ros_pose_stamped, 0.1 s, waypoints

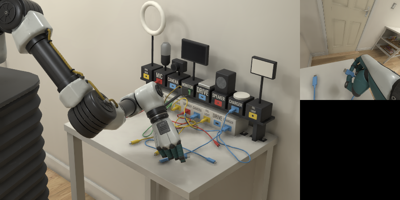R 215 -589 45, 21 -34 -92, -85 -52 0, 4, tips 18 33 106, 18 60 108, 6 45 62, -10 43 56, -22 42 51. Base. Camera -978 -1025 809, 83 38 -41, 42 -91 1
pose: {position: {x: 0.2152, y: -0.5887, z: 0.0454}, orientation: {x: 0.854, y: -0.480, z: 0.176, w: 0.100}}
gripper: {position: 0.0043}
thumb: {thumb_x: 0.0180, thumb_y: 0.0331, thumb_z: 0.1060}
index: {index_x: 0.0180, index_y: 0.0599, index_z: 0.1078}
middle: {middle_x: 0.0065, middle_y: 0.0448, middle_z: 0.0624}
ring: {ring_x: -0.0100, ring_y: 0.0428, ring_z: 0.0559}
little: {little_x: -0.0218, little_y: 0.0417, little_z: 0.0509}
base: {forward: 0.0000, left: 0.0000, turn_left: 0.000}

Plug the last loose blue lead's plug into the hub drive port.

pose: {position: {x: 0.2336, y: -0.5759, z: 0.0523}, orientation: {x: 0.883, y: -0.418, z: 0.192, w: 0.090}}
gripper: {position: 0.0006}
thumb: {thumb_x: 0.0191, thumb_y: 0.0440, thumb_z: 0.1002}
index: {index_x: 0.0201, index_y: 0.0487, index_z: 0.1010}
middle: {middle_x: 0.0065, middle_y: 0.0448, middle_z: 0.0623}
ring: {ring_x: -0.0101, ring_y: 0.0431, ring_z: 0.0559}
little: {little_x: -0.0212, little_y: 0.0417, little_z: 0.0507}
base: {forward: -0.0003, left: -0.0008, turn_left: 0.001}
